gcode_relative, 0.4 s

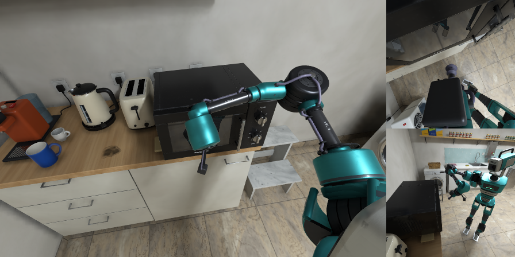R 431 -277 1060, 26 -61 -75, -83 -54 16, 40. Camera 215 81 1492, 47 -57 -67, -80 -59 -5

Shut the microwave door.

G91 G1 X8.7 Y24.8 Z-10.2 A2.8 B1.6 C1.2 S40.0
